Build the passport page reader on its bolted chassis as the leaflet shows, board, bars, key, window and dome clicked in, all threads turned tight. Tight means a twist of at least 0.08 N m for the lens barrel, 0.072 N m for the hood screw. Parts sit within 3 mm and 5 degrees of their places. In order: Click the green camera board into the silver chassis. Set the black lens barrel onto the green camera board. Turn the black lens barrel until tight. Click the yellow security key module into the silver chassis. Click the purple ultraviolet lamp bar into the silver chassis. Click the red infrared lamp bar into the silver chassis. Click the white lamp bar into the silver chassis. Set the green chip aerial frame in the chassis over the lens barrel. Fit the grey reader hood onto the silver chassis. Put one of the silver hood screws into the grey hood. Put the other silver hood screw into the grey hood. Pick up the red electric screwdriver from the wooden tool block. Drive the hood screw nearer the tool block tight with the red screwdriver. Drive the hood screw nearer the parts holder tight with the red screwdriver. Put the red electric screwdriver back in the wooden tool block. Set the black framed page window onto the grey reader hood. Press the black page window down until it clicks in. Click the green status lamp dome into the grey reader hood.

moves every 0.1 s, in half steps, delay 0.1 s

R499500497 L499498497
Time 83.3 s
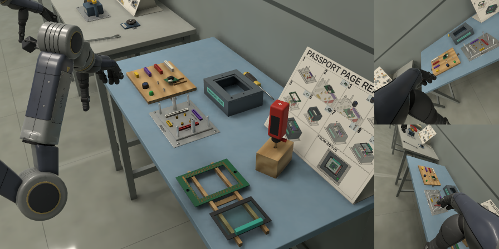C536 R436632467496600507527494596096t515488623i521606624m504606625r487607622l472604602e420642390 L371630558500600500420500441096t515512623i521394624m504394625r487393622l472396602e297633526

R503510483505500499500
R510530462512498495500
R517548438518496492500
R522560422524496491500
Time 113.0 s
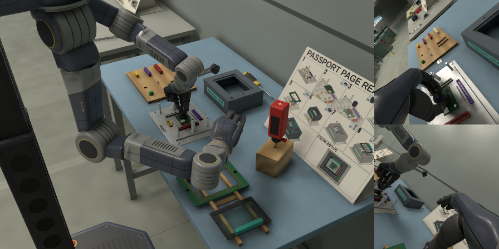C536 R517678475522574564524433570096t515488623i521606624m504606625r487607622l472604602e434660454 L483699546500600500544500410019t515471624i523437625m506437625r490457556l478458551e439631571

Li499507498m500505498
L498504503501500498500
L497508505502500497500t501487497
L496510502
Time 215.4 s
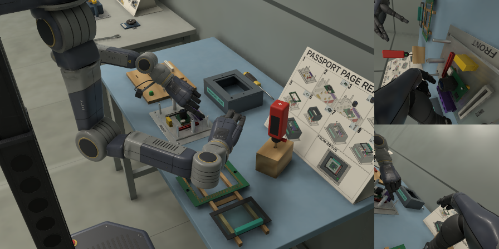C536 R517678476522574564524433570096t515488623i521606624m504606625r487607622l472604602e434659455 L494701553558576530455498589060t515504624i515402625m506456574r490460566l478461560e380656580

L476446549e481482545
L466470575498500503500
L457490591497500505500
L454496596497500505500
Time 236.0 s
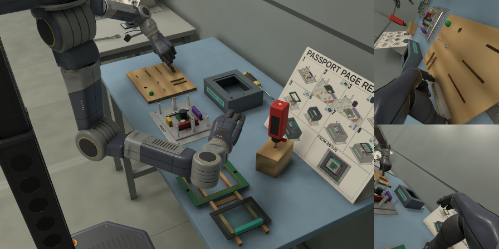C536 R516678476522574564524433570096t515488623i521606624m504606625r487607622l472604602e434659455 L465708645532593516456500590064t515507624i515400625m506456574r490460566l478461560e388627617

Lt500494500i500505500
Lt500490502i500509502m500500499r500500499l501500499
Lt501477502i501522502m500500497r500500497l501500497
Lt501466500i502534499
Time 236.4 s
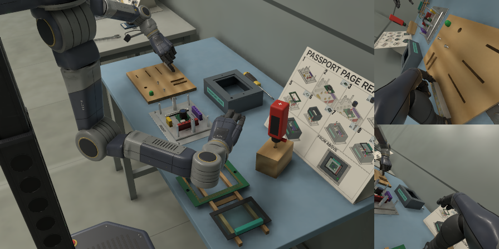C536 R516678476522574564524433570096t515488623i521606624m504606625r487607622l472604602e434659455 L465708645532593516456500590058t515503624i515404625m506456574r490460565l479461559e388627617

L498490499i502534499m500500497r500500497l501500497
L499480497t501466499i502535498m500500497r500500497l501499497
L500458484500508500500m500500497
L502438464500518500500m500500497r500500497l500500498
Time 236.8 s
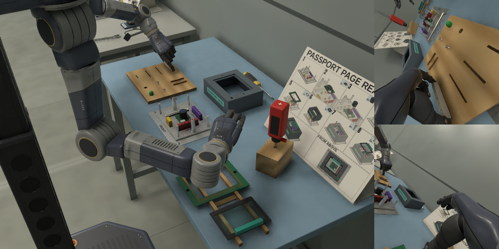C536 R516678477522574564524433570096t515488623i521606624m504606625r487607622l472604602e434659455 L465705644532593516456500590056t515502625i514406625m506456569r490460561l479461555e385625618

L506446439500530500500m500500497l500500498
L508470414500544500500m500500497r500499497l500500498
L509484404499550502500
L512488403499550502500m500500497l500499499
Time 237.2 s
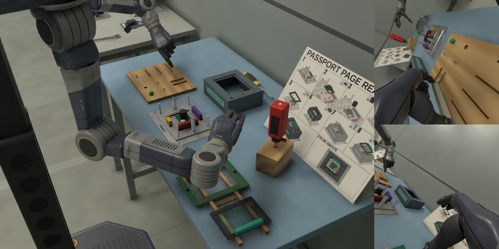C536 R516678476522574564524433570096t515488623i521606624m504606625r487607622l472604602e434659455 L467696629535593507481500598056t515502625i514406625m506456566r490460558l479460553e384623620

L511488405500550500500
L509486404500552500500m500499498r500499499l500499499
L509486404499552502500
L512486403499550502500
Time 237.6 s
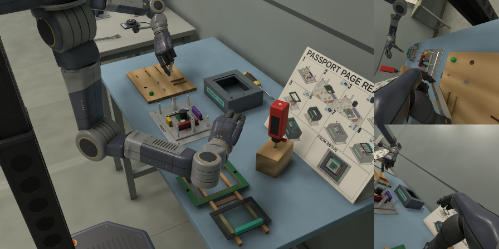C536 R516678476522574564524433570096t515488623i521606624m504606625r487607622l472604602e434659455 L470693608535594494520499598057t515502625i514406625m506455563r490459557l478459552e392621620

L512486403500550500500t500466499r499499499l500499499
L512486403500550500500
L511488405499550502500
L511488405499550502500
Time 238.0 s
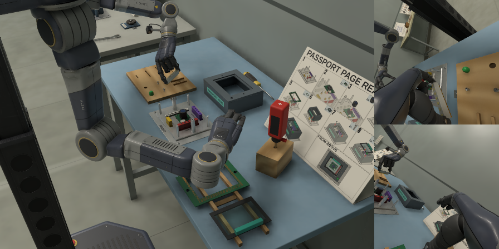C536 R516678476522574564524433570096t515488623i521606624m504606625r487607622l472604602e434659455 L472691587529594481555500584057t514502625i514406625m506455563r490458556l478458551e405619617

L512488403500550500500
L512492403500550500500
L512520412500546500500
L509552424500538500500
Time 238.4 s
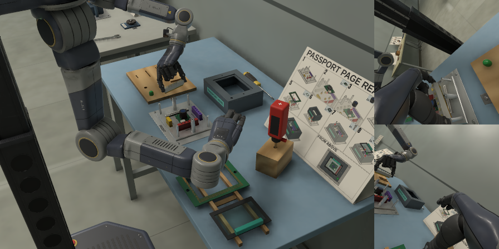C536 R516678476522574564524433570096t515488623i521606624m504606625r487607622l472604602e434659455 L475690566520594472582500557057t514502625i514406625m506455563r490458556l478458551e422618609

L503564451500524500500
L499560481498510499500
L497540498498502499500
L497514501
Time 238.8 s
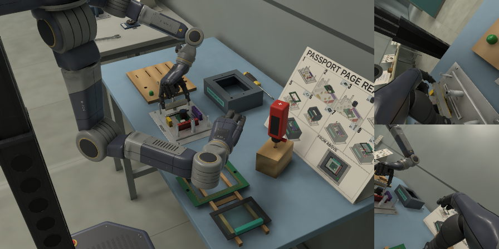C536 R517679476522574564524433570096t515488623i521606624m504606625r487607622l472604602e434659455 L476703557515594469590501544057t514502625i514406625m506455563r490458556l478458551e429623600

hold
hold
hold
L499502502
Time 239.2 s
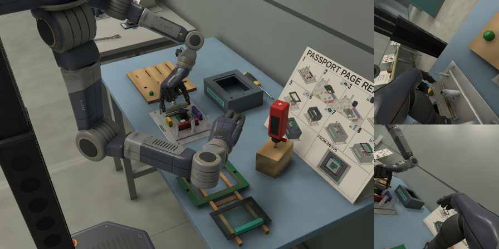C536 R517678476522574564524433570096t515488623i521606624m504606625r487607622l472604602e434659455 L476703557515594469590500544057t514502625i514406625m506455563r490458556l478458551e429623600

L498508503
L497508501500502500500
L497506501
L497506501
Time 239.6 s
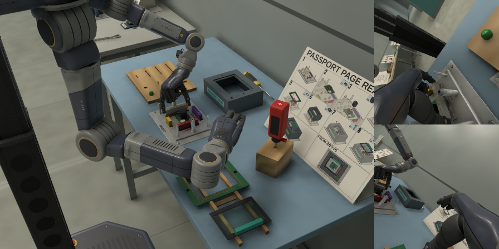C536 R517678476522574564524433570096t515488623i521606624m504606625r487607622l472604602e434659455 L476705557515594469590500544057t514502625i514406625m506455563r490458556l478458551e429623599

L497506501
hold
hold
hold
hold
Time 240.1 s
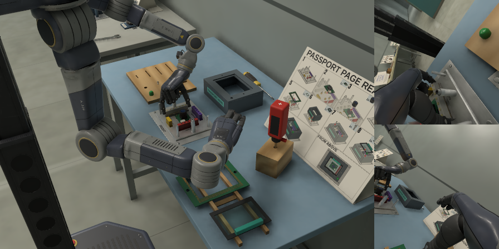C536 R517678476522574564524433570096t515488623i521606624m504606625r487607622l472604602e434659455 L476706557515594469590500544057t514502625i514406625m506455563r490458556l478458551e429624598

hold
L497500501
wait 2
L497498501
L497502501
L497506501
L497510501
L497512501
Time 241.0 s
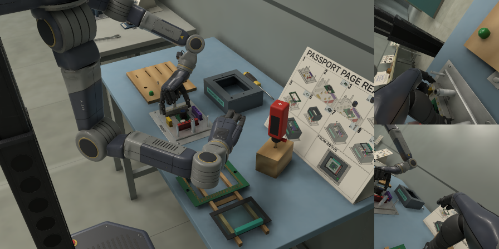C536 R517678476522574564524433570096t515488623i521606624m504606625r487607622l472604602e434659455 L476707558515594469590501544057t514502625i514406625m506455563r490458556l478458551e430624598

L498514499
L498518499
L498522499
L497524498
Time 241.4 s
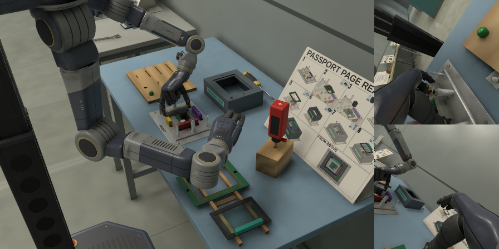C536 R516678476522574564524433570096t515488623i521606624m504606625r487607622l472604602e434659455 L476708558515594468590501544057t512502624i513405625m506455563r490458556l478458551e430624597

L500500500500500500500
L498498499
hold
hold
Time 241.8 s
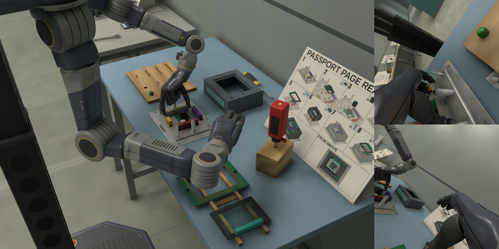C536 R517679476522574564524433570096t515488623i521606624m504606625r487607622l472604602e434660454 L476707558515594468590501544057t513502624i514405625m506455563r490458556l478458551e429624598

hold
hold
L497502498t502469500i503531500r500499500
Lt501486501i501514501
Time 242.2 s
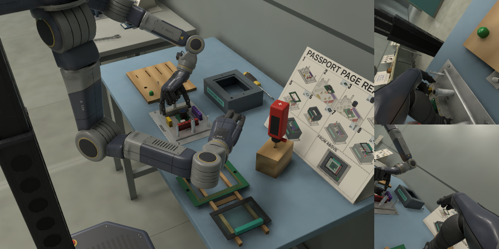C536 R516678476522574564524433570096t515488623i521606624m504606625r487607622l472604602e434659455 L476707558515594468590500544057t513502624i514405625m506455563r490458556l478458551e429624598

L498500499t499500500i500499500r500501500
Lt500502500i500498500r500501500
Lt500503500i500498500
L497494498t500503500i500498500
L496470500t500503500i500497500
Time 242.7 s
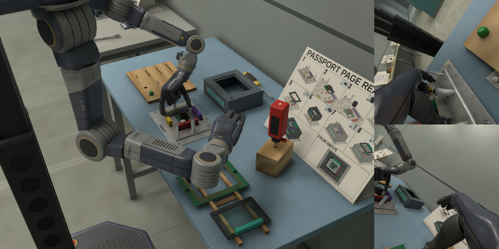C536 R517678476522574564524433570096t515488623i521606624m504606625r487607622l472604602e434659455 L476707557515594468590501544063t513506624i514401625m506455563r490458556l478458551e429624598

L497444501t500501500m500501502r500500502l500501501
L497434501t501500500m500501506r500500504l500502504
L497438501t502500500i501500500r500503504l501502506
L497462501t502501500m500500506r500501506l501500504
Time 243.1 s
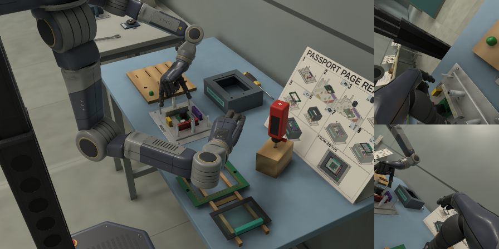C536 R516678476522574564524433570096t515488623i521606624m504606625r487607622l472604602e434659455 L476695558515594468590500544065t514507624i514399625m506456568r490459560l478460555e427619604

L497486501m500500506l501500502
L498498499r500499503l500500502
Lm500500503r500500502
Lr500500502l500500502
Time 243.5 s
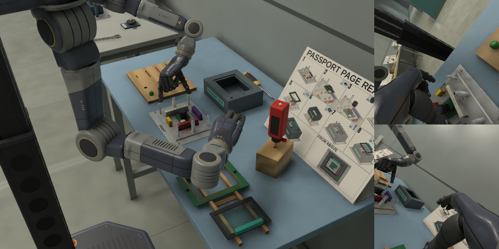C536 R517678476522574564524433570096t515488623i521606624m504606625r487607622l472604602e434659455 L476693558515594468590501544066t515508624i515399625m506456574r490460565l478460558e427619604

hold
Lr500500501 B500497500
Ll501501501 B500489500
B500477500
B500465501
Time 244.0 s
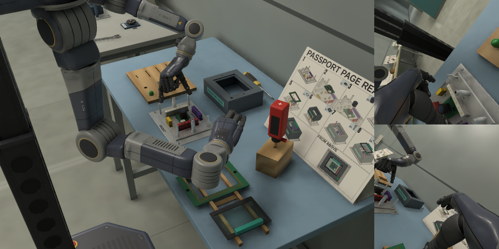C536 R518678473522574563524433570096t515488623i521606624m504606625r487607622l472604602e436659450 L478693555515593468590501544066t515508624i515399625m506456574r490460566l479461560e429619600

B500455501
L502498489503500499500 B500448500
B500444500
B500442501
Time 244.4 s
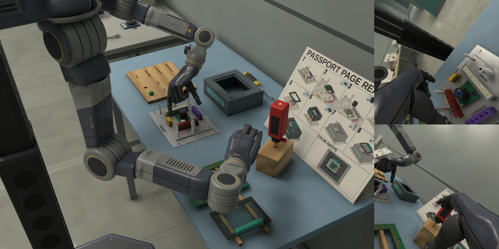C536 R529678452522574564524433570096t515488623i521606624m504606625r487607622l472604602e446659431 L488693534515594469590500544066t515508624i515399625m506456574r490460566l479461560e439619581

B500443501
B500447500
B500453500
B500461501
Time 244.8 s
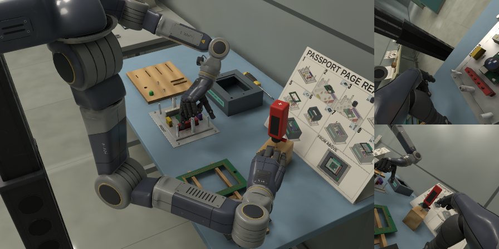C536 R539679432521574564524433570096t515488623i521606624m504606625r487607622l472604602e456659410 L499693513515594469590500544066t515508624i515399625m506456574r490460566l479461560e449618560

B500472501
B500484500
hold
hold
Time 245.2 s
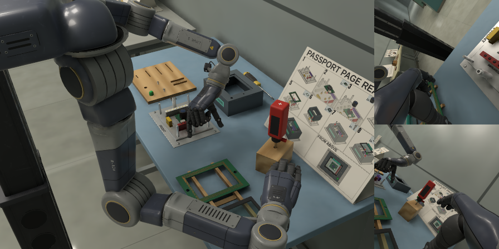C536 R543679424521574564523433570096t515488623i521606624m504606625r487607622l472604602e460659403 L502693506515594469590500544066t515508624i515399625m506456574r490460566l479461560e452618553

hold
hold
hold
hold
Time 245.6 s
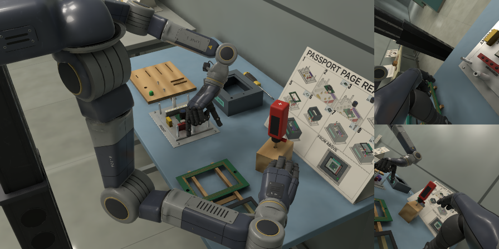C536 R542678426521574564523433570096t515488623i521606624m504606625r487607622l472604602e460659403 L502693507515594469590500544066t515508624i515399625m506456574r490460566l479461560e452619553

hold
hold
hold
Li500498500
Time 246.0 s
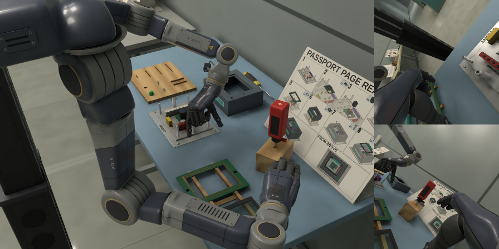C536 R542678425521574564523433570096t515488623i521606624m504606625r487607622l472604602e460659403 L502693506515594469590500544066t515508624i515399625m506456574r490460566l479461560e453618553

Lt500506498i501492497m499498509r500500503
Lt499515493i503483492m498482529r499495523l501502509
Lt499522488i505479487m498443539r496465546l497487536
Lt502522484i505481486m499421522r496424538l493447543
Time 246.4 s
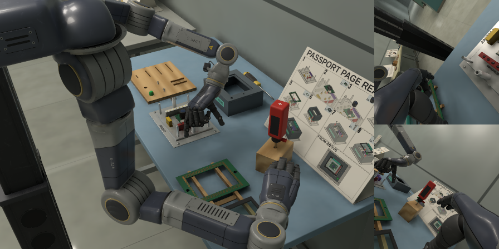C536 R543678425521574564523433570096t515488623i521606624m504606625r487607622l472604602e460659403 L502693506515594469590500544096t514523618i518383617m504435607r489453594l480462575e452618553

Lt498513489i503488489m500439503r498424514l487417514
Lt501505495i501494495r502452494l492434490
Lt500501498m500489495l498470483
Lr501489494l502491491
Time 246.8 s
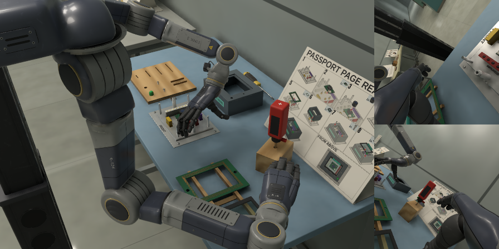C536 R542678425521574564523433570096t515488623i521606624m504606625r487607622l472604602e460659403 L502693506515594469590500544096t515536607i521370607m504373610r488377609l468381590e452618553

L499500495502494501500m500497499r500495498
L498500480503482502500t500495504i500503502m500502502
L497500468505468503500t500499501i500501501m500499500
L498500460508456507500t500493505i500505503m500502501
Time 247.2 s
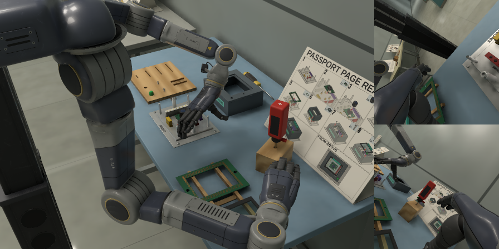C536 R543678425521574564523433570096t515488623i521606624m504606625r487607622l472604602e460659403 L502693503518595473583500556096t515533609i521372608m504371609r488372607l470377586e451620554

L498502452508448507500t500499500i500501500m500500501
L500502449507446508500t500494504i500503502m500503502
L501500450506448510500t500490506i500505503m500504502
L501500450506448510500
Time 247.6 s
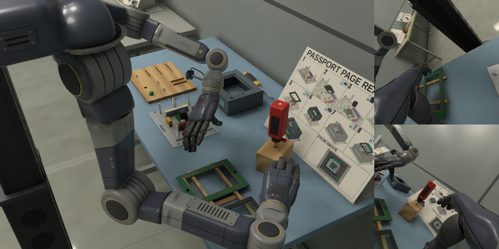C536 R542678425521574564523433570096t515488623i521606624m504606625r487607622l472604602e460659403 L503694492518597486556501583096t515527613i521376611m504374611r488372607l470377586e447622555

L499502451504446509500t500507496i501497499m500499500
L500502452503446511500
L500502452501448510500i500496498
L500502452500448512500
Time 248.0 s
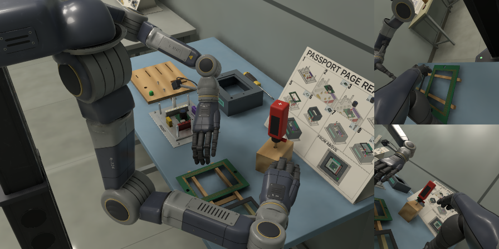C536 R542678425521574564523433570096t515488623i521606624m504606625r487607622l472604602e460659403 L503695482514599496518501598096t515533610i521374610m504373611r488372607l470377586e446624554

L500500452498448511500
L500502452498448511500e503508490
L502506453498446511500
L502512453496446511500
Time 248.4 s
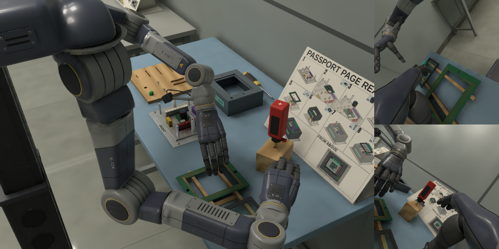C536 R542678425521574564523433570096t515488623i521606624m504606625r487607622l472604602e460659403 L504696472506600500479502598096t515534609i521373610m504373611r488372607l470377586e447625553

L501522459495454509500
L499536474497470505500
L497538489498486503500
L497522498
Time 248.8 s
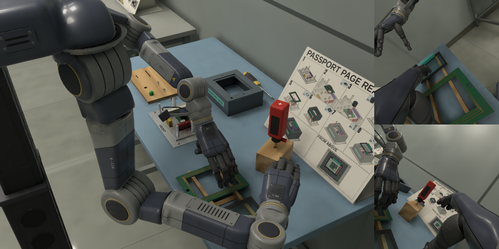C536 R543678425521574564523433570096t515488623i521606624m504606625r487607622l472604602e460659403 L504702465501600498456502590096t515534609i521373610m504373611r488372607l470377586e448629549

hold
hold
L497520498499500497500
L497542498
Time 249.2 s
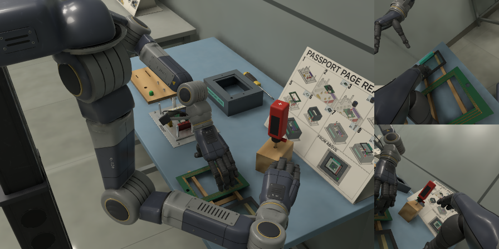C536 R542678425521574564523433570096t515488623i521606624m504606625r487607622l472604602e460659403 L504705465502600497456503590096t515534609i521373610m504373611r488372607l470377586e447630548

L497546498
L497538501
L499522502
hold
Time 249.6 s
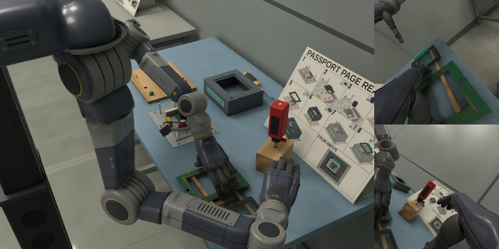C536 R543678425521574564523433570096t515488623i521606624m504606625r487607622l472604602e460659403 L504713465502600497456503590096t515534609i521373610m504373611r488372607l470377586e446634545

hold
hold
Lt500493506i500509507m500508507r500508507l502508508
Lt500488509i500512509m500512509r500512509l502511511
Lt500488508i500513509m500512509r500512509l501510510
